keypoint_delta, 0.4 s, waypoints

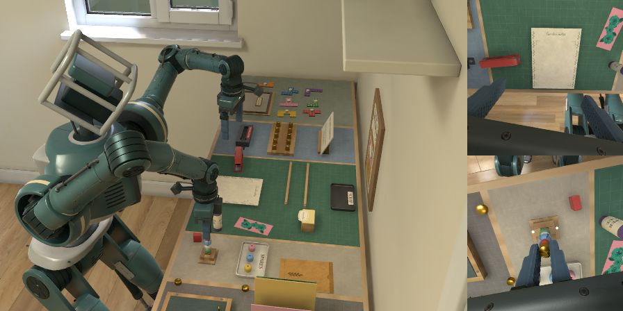R -90 1007 1169, 0 100 0, 10 0 100, 15. L -17 867 1519, 0 100 0, -36 0 -93, 110. Base. Camera 1104, -1 54 84, 100 2 0

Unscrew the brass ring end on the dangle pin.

R501501500522500516474500485 L500500500 B500500500
